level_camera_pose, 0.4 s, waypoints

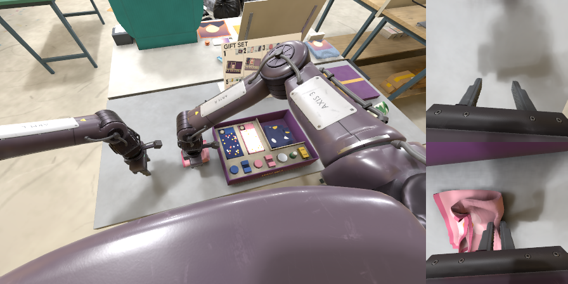R -76 675 288, -2 100 7, 25 8 -96, 11. L -277 643 247, 0 100 0, 24 0 -97, 55. Base. Head -14 60. Camera 690, 0 87 50, 100 0 0
R481669322498600507525508404011 L431661312500600500524500403055 B500500500 E500500

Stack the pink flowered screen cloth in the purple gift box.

R481669323498600507525507404005
